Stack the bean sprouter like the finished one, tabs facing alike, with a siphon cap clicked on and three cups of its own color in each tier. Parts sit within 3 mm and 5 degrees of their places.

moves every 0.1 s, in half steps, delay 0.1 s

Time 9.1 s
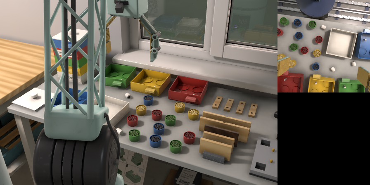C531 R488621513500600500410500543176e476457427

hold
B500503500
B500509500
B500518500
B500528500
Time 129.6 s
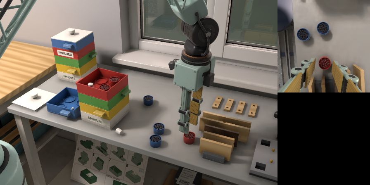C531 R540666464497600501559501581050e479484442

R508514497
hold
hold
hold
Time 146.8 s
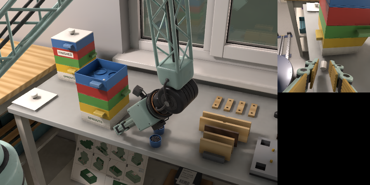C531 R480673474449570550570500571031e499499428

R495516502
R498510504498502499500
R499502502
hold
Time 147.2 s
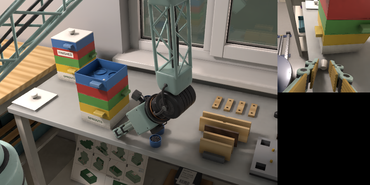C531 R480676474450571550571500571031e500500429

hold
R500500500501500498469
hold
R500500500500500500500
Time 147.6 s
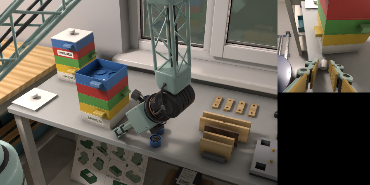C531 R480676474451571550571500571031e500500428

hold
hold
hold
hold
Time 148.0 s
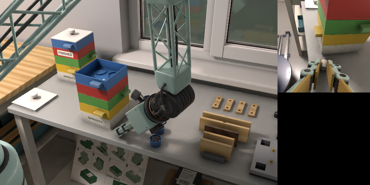C531 R480676474450571550571500571019e500500428

hold
R500480500
R500458500
R498428499502500492500
R499408502502500486500
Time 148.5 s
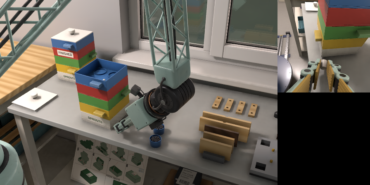C531 R480668474452572550571498570019e493492427

R500396500504498482500
R502400501504498482500
R502402501502500486500
R499406502496502494500
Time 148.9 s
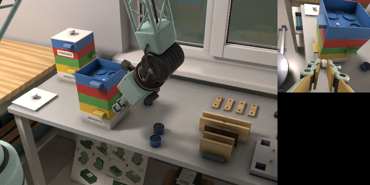C531 R480646474463578551570487570019e467471423

R498412504486504502500
R497428505475504511500
R495440506467506514500
R495448511461506513500
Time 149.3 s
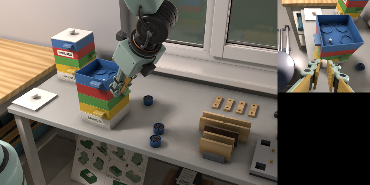C531 R479630475462584539573501568019e447460425

R491448514458506509500
R488454521456508504500
R485456524454508499500
R480464528454506494500
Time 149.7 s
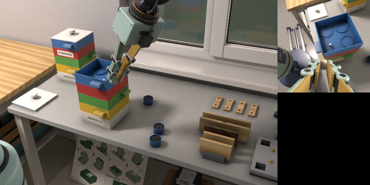C531 R476619479462592512577524559019e435457433

R479472532456506491500
R478482534459506490500
R480492535462504487500
R480498535463504485500
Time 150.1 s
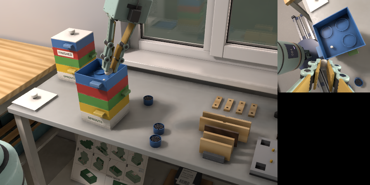C531 R472614486470594484582534547019e427456445

R478504534463506481500
R478510534463504476500
R478514534464504472500
R479518532464504468500
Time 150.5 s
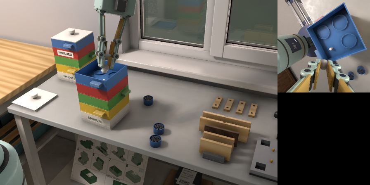C531 R467616493486590459589530535019e424460461

R481524531466504464500
R483530527467502461500
R485530522471500458500
R488528516476498462500
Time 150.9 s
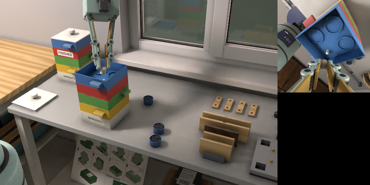C531 R463621499509578438596511527019e419468481

R494524513483498470500
R497514505491500485500
hold
hold
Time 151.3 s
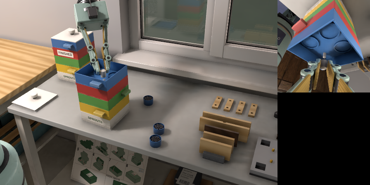C531 R463625500520570431596499528019e416473491

hold
hold
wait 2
R498502499
hold
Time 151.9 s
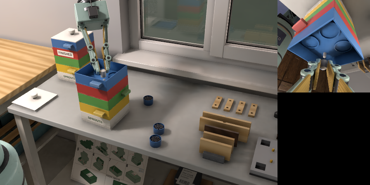C531 R462625500520570432596500528019e416473491

hold
hold
R500506500
R500514500
R502516501498500499500
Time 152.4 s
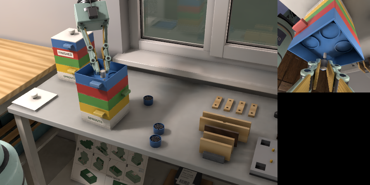C531 R462626500520570432596500528019e417473492

R500516500
R500516500
R500520500
R500526500
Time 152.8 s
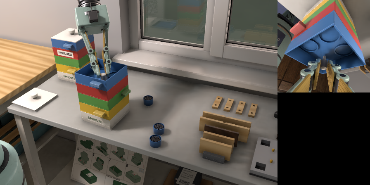C531 R462629500520569431596500528019e418476495

R500524500
R500518500
R500518500
hold
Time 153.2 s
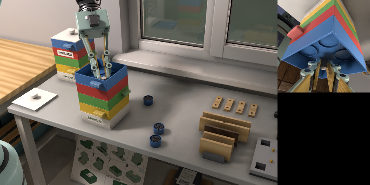C531 R463632500520569430596499528019e418478498

hold
R501504498
R501494498
R499492497
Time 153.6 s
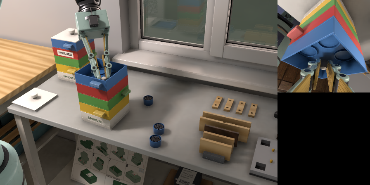C531 R463632500520569430596500528019e418477496

hold
hold
R501498503
hold
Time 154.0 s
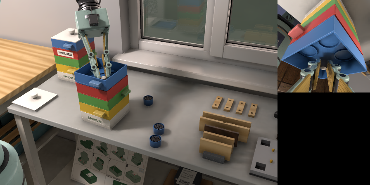C531 R462631500520570431596500528019e418476495

hold
hold
R500500500
R499502502
R499504502
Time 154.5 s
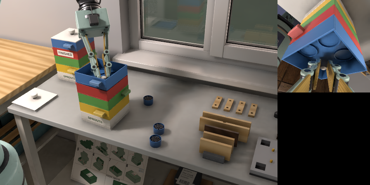C531 R462631500520570431596500528019e418476495

R500504500500500500510
R500502500500500500507
hold
R500500500
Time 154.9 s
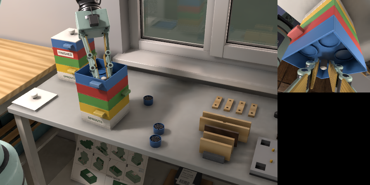C531 R462632500520570431596500528026e418477496

hold
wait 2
R497474512
R497448521504502502500
R511440525519504502500
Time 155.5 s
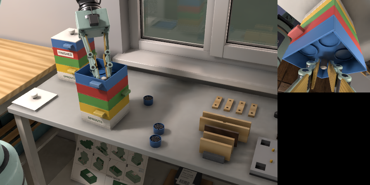C531 R462628502520570432596500528026e416474493

R536450523534508503524
R554456525544512505500
R570464535548512505500
R584476543551510504500
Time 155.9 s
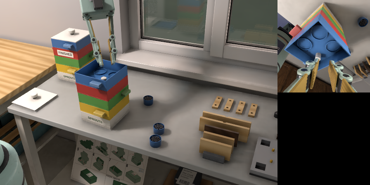C531 R470618508514586450598497521043e418463472

R594488550550510501500
R602512552549508499500
R601538553545506499500
R590570544538504498500
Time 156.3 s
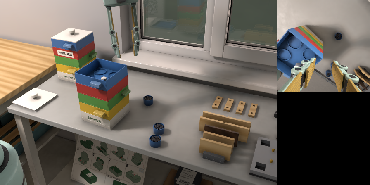C531 R490618518508598481599494511050e426462463

R572596535534502498500
R546614524528500497500
R526622514522500499500
R512626508512500503500
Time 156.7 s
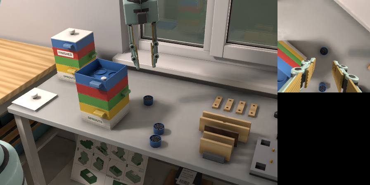C531 R503638525506600501599494508050e442470468

R504622500502500505500
R500612500495500506500
R498590499493500506500
R498552499
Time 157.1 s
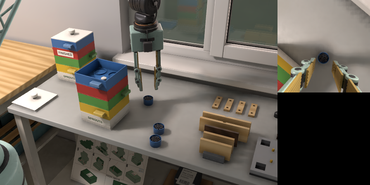C531 R504663525501600500600499508050e456483480

R498518499
hold
R500500500500500500500
hold
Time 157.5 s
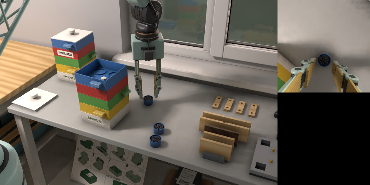C531 R504667525501600499600500508050e457484481

hold
R500514500
R500526500502498501500
R500528500
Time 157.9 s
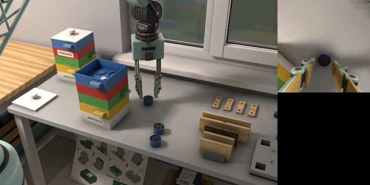C531 R504669525500600499600500508050e458486482

R501520498
R500514500
R500510500
hold
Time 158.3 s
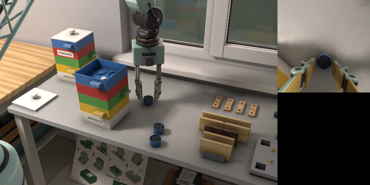C531 R504673525500600500600500509050e460488483

R500502500500500500487
hold
R500500500
hold
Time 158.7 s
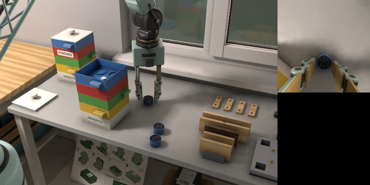C531 R504674525500600500600500509047e460488483

hold
hold
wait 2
R500480500
R500456500
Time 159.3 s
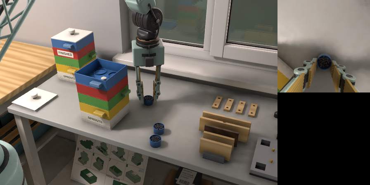C531 R504672525500600500600500509040e459487483

R498420499
R500396500
R498378499
R497374501499496502500
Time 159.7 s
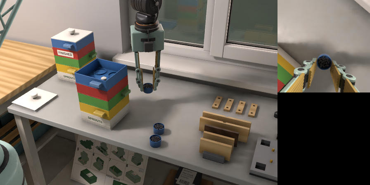C531 R504651525501600501600499509040e449476473

R487374499499492502500
R474376495499492502500
R453386492497490501500
R432398486497490501500
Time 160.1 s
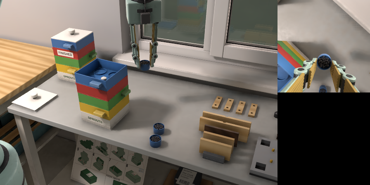C531 R498625524501600501599499515040e434464461

R407424481497490503500
R389452477498490504500
R379486475498488504500
R378504474498490504500
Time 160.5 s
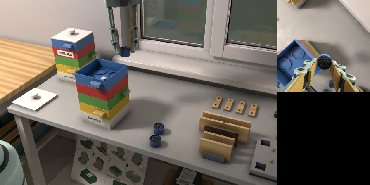C531 R476614519502600500597498522040e416455450

R391516478499490506500
R412520481499492506500
R450514488499496506500
hold
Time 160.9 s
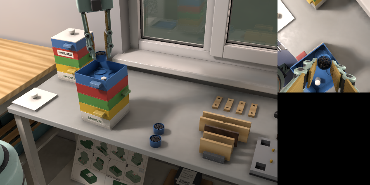C531 R458617516502600501596498528040e407452445

hold
hold
hold
hold
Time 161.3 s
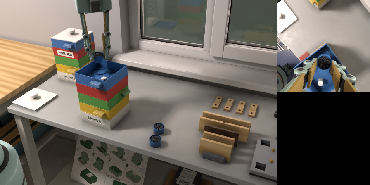C531 R458617515500600500596500528040e408452446

R499518502
R499536502
R499546502
R499540497
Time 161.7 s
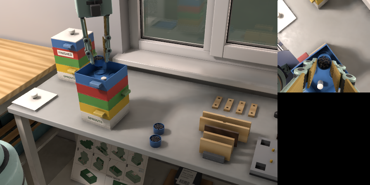C531 R458624516500600500596500528040e411454450

R500532500
R500524500
R500514500
R500508500
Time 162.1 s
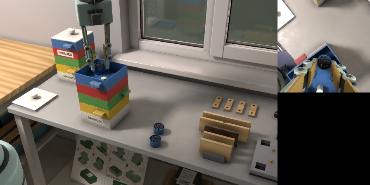C531 R458629516500600500596500528040e413455453

R500504500
hold
hold
R500500500500500500510
R500500500500500500506
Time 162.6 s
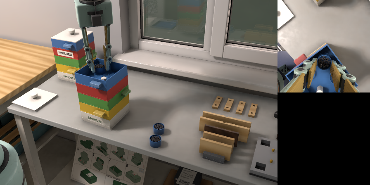C531 R458630516500600500596500528040e413455454

hold
hold
hold
hold
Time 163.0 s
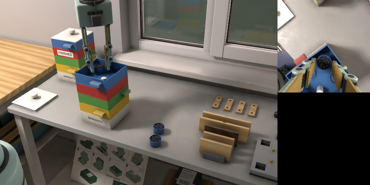C531 R458630516500600500596500528047e413455454

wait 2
R500468500
R506438496
R533434476500490500500
R568454457499480502503
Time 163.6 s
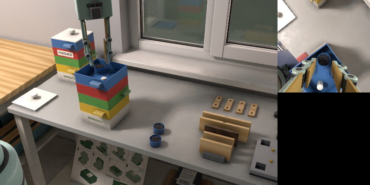C531 R461620514501600501595499530047e410452447

R590476438499474502500
R597492433498472499500
R602510433497472497500
R602522433497474497500
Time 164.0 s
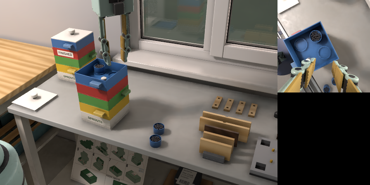C531 R481617500498600501587501549050e417453441

R596538434497474497500
R593552437497472497500
R583568444495472496500
R575582449496472494500
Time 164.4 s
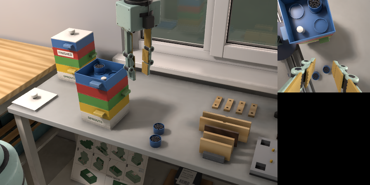C531 R500627487497600501576501565050e434458442

R559598459496472494500
R546608468498474495500
R529616480498476495500
R515616487498480495500
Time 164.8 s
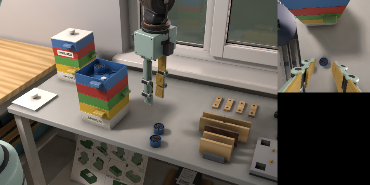C531 R510650480498600501562501579050e453468448

R506604496
R501584498500496496500
R498548499
hold
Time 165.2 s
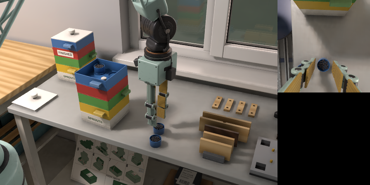C531 R511667480499600500557501582050e465477454

hold
hold
R500514500
R502526501
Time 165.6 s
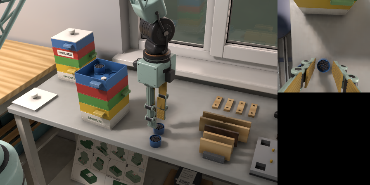C531 R511668480500600500557500582050e465478455

R502530501
R500522500
R500514500
R500510500
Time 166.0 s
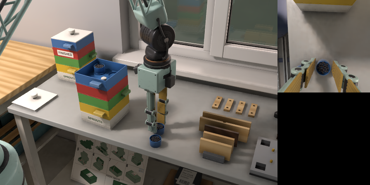C531 R511673480500600500557500582050e469481457

hold
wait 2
R500500500500500500487
hold
hold
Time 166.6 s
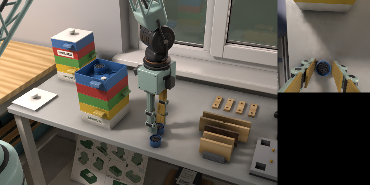C531 R511674480500600500557500582049e469481457

hold
hold
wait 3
R500480500
R499456502500498500500
